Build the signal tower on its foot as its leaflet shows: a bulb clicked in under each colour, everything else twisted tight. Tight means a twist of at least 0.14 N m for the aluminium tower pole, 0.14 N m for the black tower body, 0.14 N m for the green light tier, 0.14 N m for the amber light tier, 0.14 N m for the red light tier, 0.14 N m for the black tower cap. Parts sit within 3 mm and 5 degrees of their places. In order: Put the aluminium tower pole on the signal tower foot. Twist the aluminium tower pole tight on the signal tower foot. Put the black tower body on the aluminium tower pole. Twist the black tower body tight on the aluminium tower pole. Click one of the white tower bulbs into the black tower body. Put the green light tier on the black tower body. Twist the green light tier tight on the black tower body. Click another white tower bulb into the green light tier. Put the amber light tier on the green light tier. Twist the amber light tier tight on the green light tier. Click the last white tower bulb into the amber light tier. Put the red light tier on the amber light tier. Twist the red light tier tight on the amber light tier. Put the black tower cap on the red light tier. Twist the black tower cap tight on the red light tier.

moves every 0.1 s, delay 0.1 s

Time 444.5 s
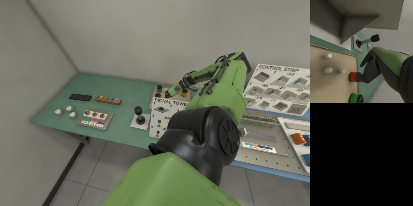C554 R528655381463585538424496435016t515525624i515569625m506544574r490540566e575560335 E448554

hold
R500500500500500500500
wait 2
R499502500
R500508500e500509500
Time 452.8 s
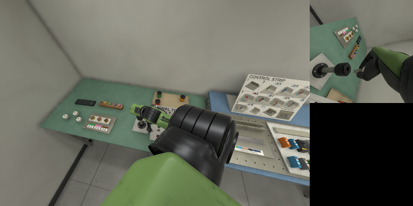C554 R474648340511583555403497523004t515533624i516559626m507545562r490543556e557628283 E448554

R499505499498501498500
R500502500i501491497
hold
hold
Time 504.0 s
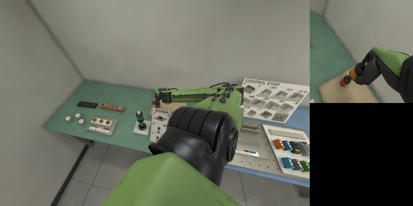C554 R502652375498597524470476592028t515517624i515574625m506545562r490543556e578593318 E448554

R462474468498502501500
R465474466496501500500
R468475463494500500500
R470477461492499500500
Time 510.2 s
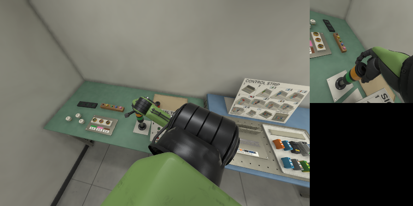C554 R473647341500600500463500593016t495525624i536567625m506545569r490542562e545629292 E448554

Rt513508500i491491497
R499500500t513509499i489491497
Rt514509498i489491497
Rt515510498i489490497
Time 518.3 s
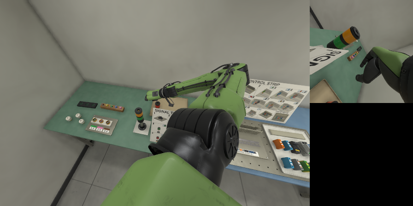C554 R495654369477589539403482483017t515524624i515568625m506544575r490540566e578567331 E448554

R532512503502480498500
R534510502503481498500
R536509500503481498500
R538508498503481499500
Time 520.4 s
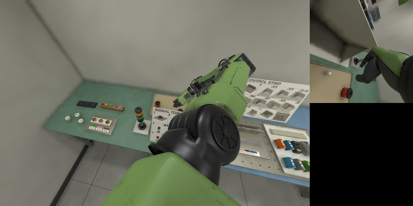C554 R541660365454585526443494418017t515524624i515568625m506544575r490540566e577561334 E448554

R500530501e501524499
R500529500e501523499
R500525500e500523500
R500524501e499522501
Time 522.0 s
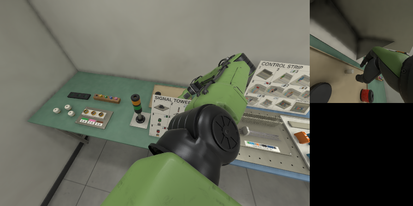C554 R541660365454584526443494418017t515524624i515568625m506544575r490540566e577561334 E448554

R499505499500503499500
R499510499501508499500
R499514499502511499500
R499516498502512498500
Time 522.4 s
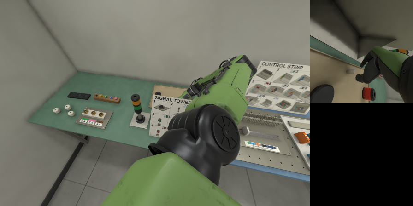C554 R541663365457585532436496424017t515524624i515568625m506544575r490540566e579563331 E448554

R498516498502512498500
R498514499502510498500t500504500i500498500
R499510500501507499500t501505499i501496499m500500499r500500499
R500506500501504499500t500503500i500498500
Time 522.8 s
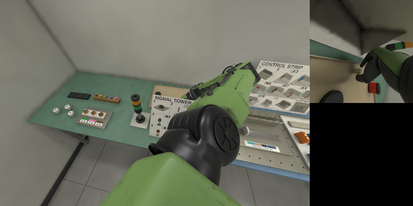C554 R540669365464585539425499434013t515527624i515567625m506544574r490540566e582566327 E448554

Rt500505499i500495499
R500500499500501500500t500500501i499500501
Rt500504499i500496499
Rt500500501i500500501m500500501r500500501
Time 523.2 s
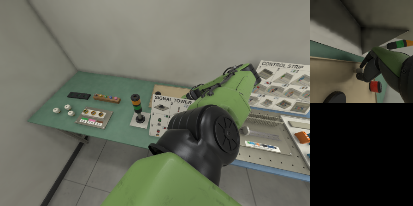C554 R540669364465585540424499435010t515529624i515564625m507544574r490540566e583566327 E448554

Rt500504500i500496500
Ri500498501
Rt500504500i500495500
Rt500501500i500499500
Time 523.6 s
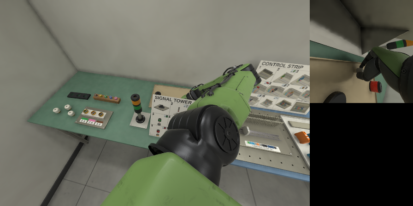C554 R540669364465585540424499435006t515532624i515562626m507544574r490540566e583566327 E448554

Rt500507498i501492497m500500499r500500498
Rt501514495i502486495m500500497r500500497
Rt502518493i503482493
Rt502517494i503484494m500500497r500500497
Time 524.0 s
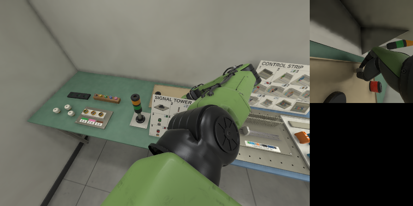C554 R540669364465585540424499435003t515534624i516560625m507544572r490540564e583566327 E448554

Rt502517494i503483493m500500497r500500497
Ri503483494m500500497
Rm500500497r500500497
Rm500500497
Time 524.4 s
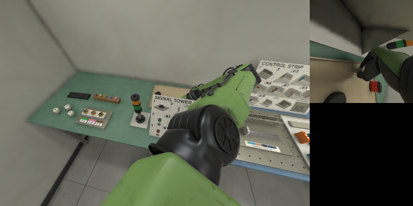C554 R540669364465585540424499435003t515534624i516560625m507544569r490540561e583566327 E448554

R500498500m500500497r500501497
R500494500e500494499
R500488500m500500497r500501498e500488499
R500482499e500482500
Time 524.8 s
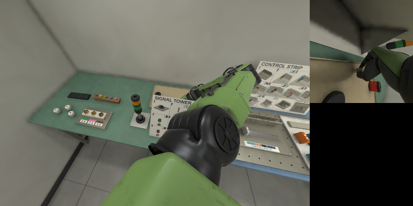C554 R540670365465585540424500435003t515534624i516560625m507544566r490541558e583567327 E448554

R500477499m500500497r500501498e500478500
R499472499e499476501
R500471499e499475502
R500472499e499476501
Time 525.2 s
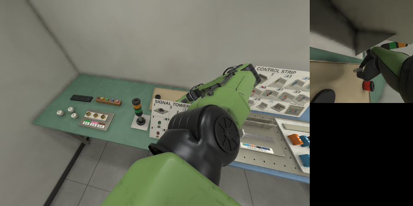C554 R540669365465585539424499434003t515534624i516560625m507544563r490542556e583566327 E448554

R500474499e500477500
R500474499e500477500
R500474499e500477500
R500473499e500477500
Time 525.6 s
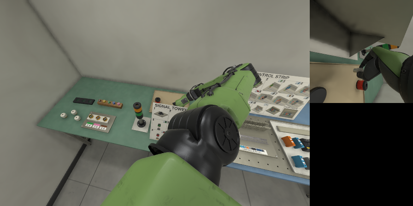C554 R540669365465585539425498434003t515534624i516560625m507544563r490542556e583566327 E448554

R500474498e500477500
R500475498e500477500
R500475498e500477500
R500474499e500477500
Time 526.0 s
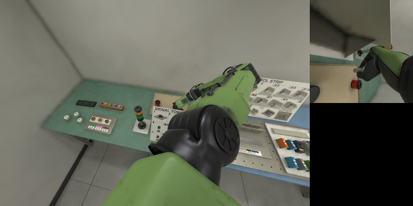C554 R540669365465585539425498434003t515534624i516560625m507544563r490542556e583566327 E448554

R500475499e500477500
R500475499e500477500
R500478498e501478499
R500482498e502481498
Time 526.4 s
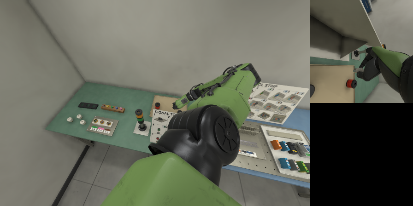C554 R540669365465585539424499435003t515534624i516560625m507544563r490542556e583566327 E448554

R500489499e501488499
hold
hold
R485501504500504500500
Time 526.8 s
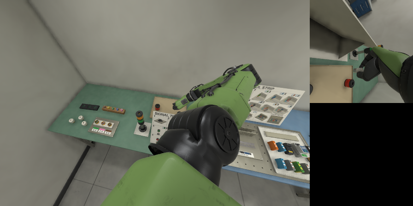C554 R540670364466585540424500435003t515534624i516560625m507544563r490542556e583566327 E448554

R468500506500509500500
R453497507500513499500
R446493506500516499500
R444489504501518500500
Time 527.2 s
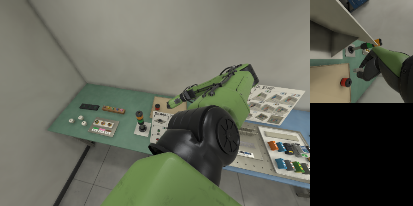C554 R524669367474585545414500449003t515534624i516560625m507544563r490542556e581567328 E448554

R446486501502518500500
R451483496502518501500
R456480491503518501500
R462479485504517502500
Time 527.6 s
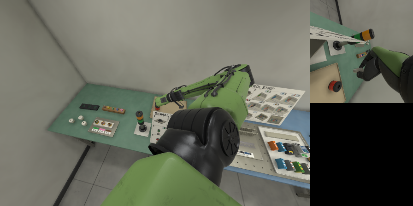C554 R504662366487584553404501473003t515534624i516560625m507544563r490542556e580569328 E448554

R467478480504516503500
R471477475505516504500
R474475472505516504500
R476474470505516504500
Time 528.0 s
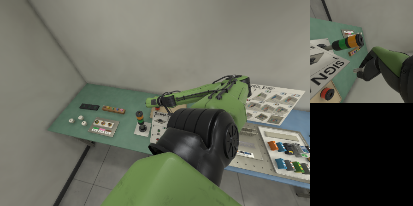C554 R493654358495581559400498494003t515534624i516560625m507544563r490542556e582576324 E448554

R476475470504516504500
R476478471502515503500
R474482474499513502500
R473489478496511500500
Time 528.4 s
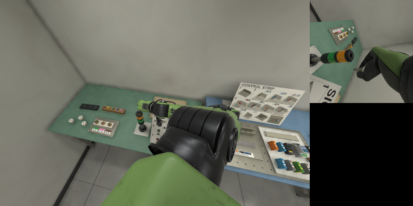C554 R482643345506578562402493518003t515534624i516560625m507544563r490542556e575611299 E448554

R473497483493509499500
R479504490492507498500
R487507495493505498500
R495507499495503498500
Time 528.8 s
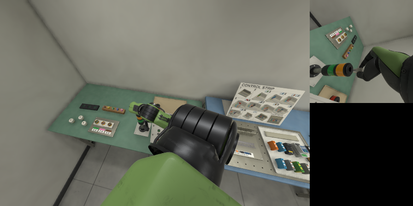C554 R474643340514584553404498528003t515534624i516560625m507544563r490542556e555628285 E448554

R500504500497502499500
R501502500
hold
hold
hold
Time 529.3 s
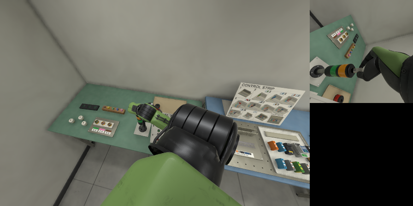C554 R474645340515585551405499530003t515534624i516560625m507544563r490542556e552629285 E448554

hold
R500502500501499502500
R500504499502498503500
R500506499501498502500
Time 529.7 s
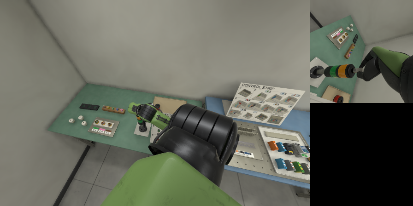C554 R473645340513585552404497529003t515534624i516560625m507544563r490542556e555628284 E448554

R500506499
R500505500500499500500
R500505500
R500505500500499500500
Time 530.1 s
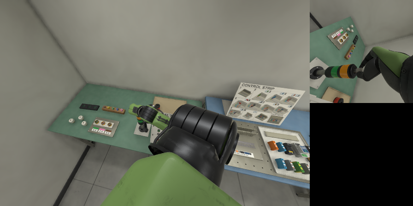C554 R474648340512584552404496528003t515534624i516560625m507544563r490542556e556628283 E448554

R500506499
R500506499500499500500t503516495i503482493m500501500r500501500
R500505500
R500504500
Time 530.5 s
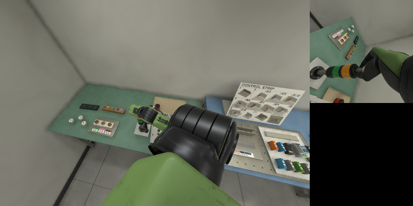C554 R473649340511584553404496526003t515534624i516560625m507545563r490543556e556628282 E448554

hold
R500500500
R500498500
R499498500
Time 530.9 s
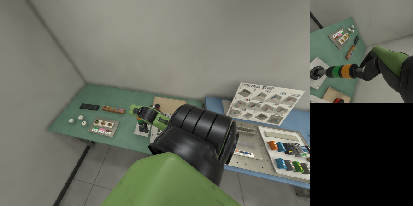C554 R473649340511584552404496527004t516534624i516560625m507545563r490543556e556628282 E448554

R499498500
R500499500
R500500500
hold
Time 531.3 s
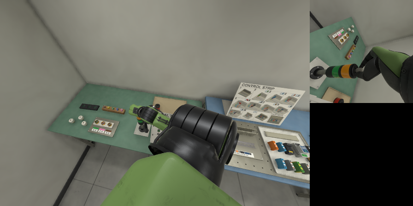C554 R473649340511584553404496527004t516534624i516560625m507545563r490543556e556628282 E448554

hold
Rt501509497i501491497
Rt501500500i500499500
Rt500498500i500501500
Rt500497500i500503500
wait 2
Rt500499500m500500502r500499502
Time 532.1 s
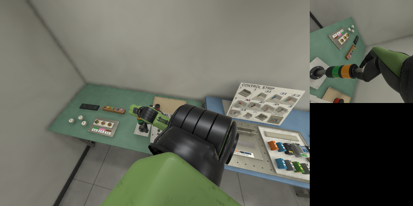C554 R473649340511584553404496527009t516530624i516563625m507545563r490543556e556628282 E448554

Ri500501500m500498504r500499505
Rm499500506r500499505
Rt499499500i499501500r500499505
Rm500500504r500499505
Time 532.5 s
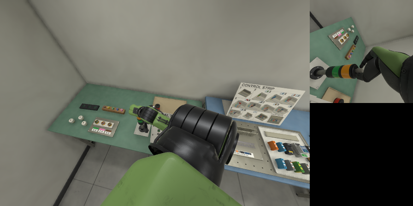C554 R473649340511584553404496527010t516530624i516564625m506544568r490542561e556628282 E448554

Rm500500502r500499504
Rm500500502r500499503
R500494500500500502500t500491500i500509500m500500502
R501484500501501504500t500482500i500517500m500500502
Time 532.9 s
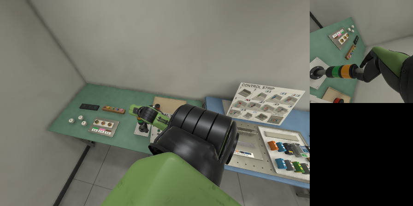C554 R473648340511584553404495527012t515528624i515566625m506544571r490540565e557628283 E448554

R503481501502501505500t500480500i500519500m500500502
R506485504502501506500m500500502
R511492509502501507500m500500502
R516496515501500507500
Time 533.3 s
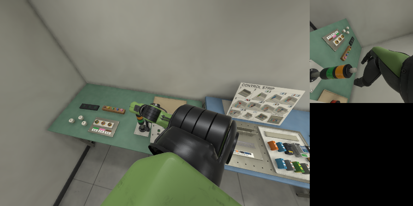C554 R476642342504584555405486528041t515509624i515585625m506544573r490540566e565622290 E448554

R517499519499499507500
R515500522497498506500
R512500524496497505500
R509500526494497504500
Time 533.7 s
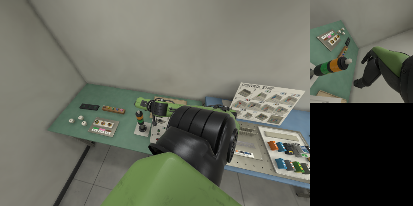C554 R482642350495585552406479526042t515508624i515585625m506544574r490540566e580598311 E448554

R507499528492497503500
R505498531491496502500
R503498534490496501500
R502497538488496500500
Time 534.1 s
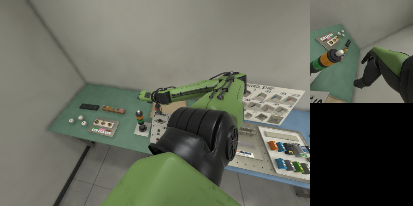C554 R484642363490591541405479523042t515508624i515585625m506544574r490540566e577568332 E448554

R501494540487496500500
R502492540486495499500
R505490538486495499500
R508488535486496498500
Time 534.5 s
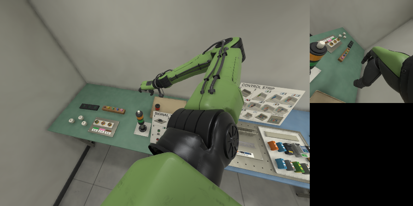C554 R485639378489597522403484520042t515508624i515585625m506544574r490540566e564547343 E448554

R513486533486497498500
R519486530487497498500
R528490526488498498500
R537496520488499497500
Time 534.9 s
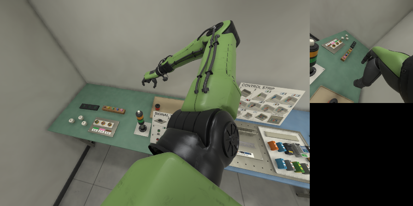C554 R494634391491600502402491519042t515508624i515585625m506544574r490540566e557540346 E448554

R537500514490499497500
R529503507494500498500
R518504503497500498500
R510503501
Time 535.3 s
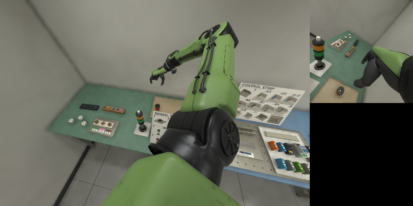C554 R506635394494599492402495519042t515508624i515585625m506544574r490540566e556542346 E448554

R504501500
hold
R501501499
hold
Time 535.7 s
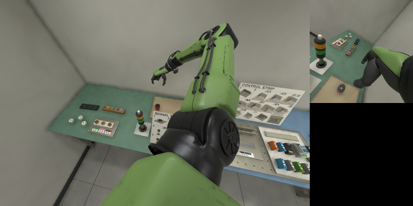C554 R507635394494599492402496519042t515508624i515585625m506544574r490540566e557543346 E448554

hold
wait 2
R500503500e500504500
R500509500e500509500
R500514500e500515500
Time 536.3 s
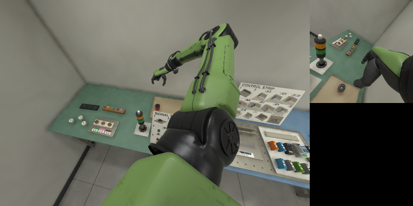C554 R507636394494600492402496519042t515508624i515585625m506544574r490540566e557544346 E448554

R500518500e500519500
R499522500e500521500
R499526500e500523500
R500528500e501524500
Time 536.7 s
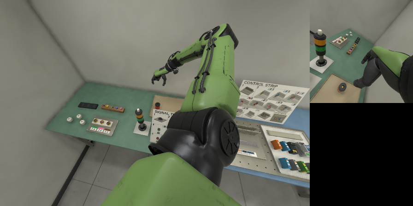C554 R507636394495600492402496519042t515508624i515585625m506544574r490540566e557544346 E448554

R500527501e501524500
R499525501e500523500
R499524501e500523500
R499523501e500523500
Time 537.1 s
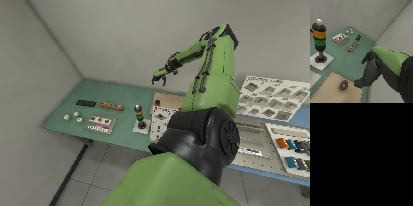C554 R507637394495600493402497519042t515508624i515585625m506544574r490540566e557544346 E448554

R499525501e500523500
R499525501e500523500
R500525501e500523500
R500524501e500523500
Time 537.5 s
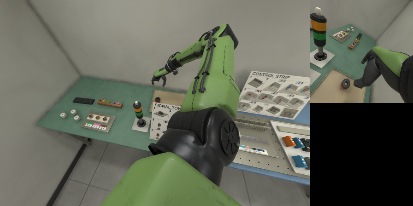C554 R507637394495600493402497519042t515508624i515585625m506544574r490540566e557544346 E448554

R499524501e500523500
R499524501e500523500
R499524501e500523500
R499525501e500523500
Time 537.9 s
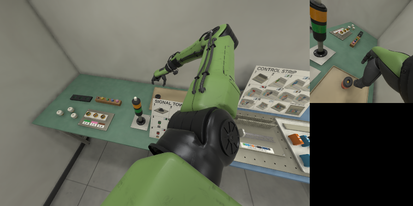C554 R507637394495600493402496519042t515508624i515585625m506544574r490540566e557544346 E448554

R499524501e500523500
R499524501e500523500
R500524501e500523500
R500525501e500523500
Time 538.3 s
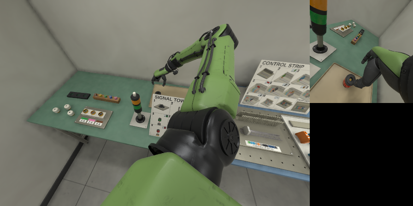C554 R507637394495600493402496519042t515508624i515585625m506544574r490540566e557544346 E448554

R500525501e500523500
R499524501e500523500
R499522501e500523500
R499518501e499522500
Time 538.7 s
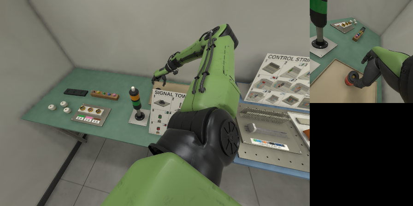C554 R507637394495600492402496519042t515508624i515585625m506544574r490540566e557544346 E448554

R499513501e499516500
R500508500e500509500
R500503499e500503500
hold
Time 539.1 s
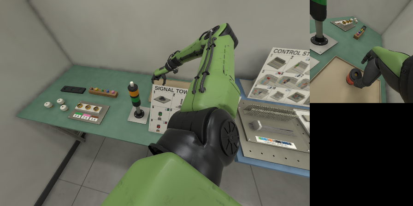C554 R507635394494600492402496519042t515508624i515585625m506544574r490540566e557543346 E448554

hold
hold
R500506499500505500500
R500511499500510500500
